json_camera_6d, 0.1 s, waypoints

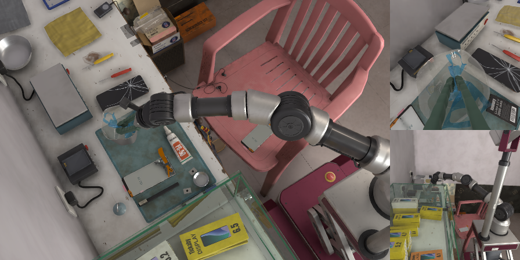R -229 -7 1579, -55 19 82, 18 -92 33, 1. Camera 2442, -2 -35 -94
{"arm": {"position": [-0.229, -0.007, 1.579], "rotation": [-0.816, -0.332, -0.473, 0.182, -0.925, 0.335], "gripper": 0.001}}

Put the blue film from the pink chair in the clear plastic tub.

{"arm": {"position": [-0.232, -0.004, 1.593], "rotation": [-0.819, -0.330, -0.469, 0.182, -0.925, 0.334], "gripper": 0.000}}
